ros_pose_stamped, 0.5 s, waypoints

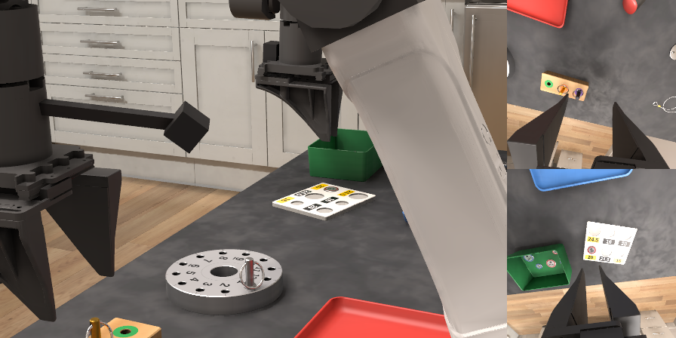R 410 -301 889, 4 0 -100, 0 100 0, 26. L 398 294 922, -1 1 -100, -5 100 1, 75. Camera 55 748 1169, 39 -87 -29, -92 -40 -3
right_pose: {position: {x: 0.4099, y: -0.3013, z: 0.8890}, orientation: {x: -0.001, y: 1.000, z: -0.001, w: 0.022}}
right_gripper: {position: 0.0258}
left_pose: {position: {x: 0.3976, y: 0.2939, z: 0.9223}, orientation: {x: 0.025, y: -1.000, z: -0.004, w: 0.004}}
left_gripper: {position: 0.0750}

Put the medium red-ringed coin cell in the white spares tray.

finished: true
